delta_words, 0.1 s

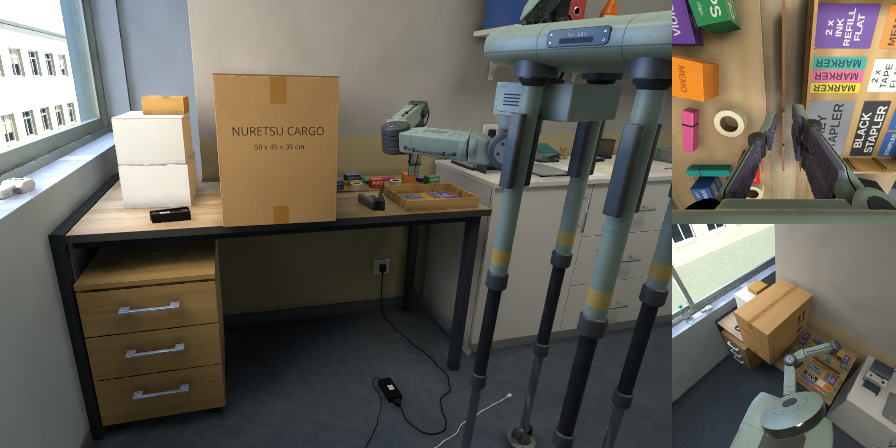R 323 356 1704, 0 100 0, 25 0 -97, 20. Base. Camera 1194, 1 33 94, 100 -2 0

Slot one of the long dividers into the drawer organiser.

R right 1 down 18 away 1 tipaway 0 B500500500
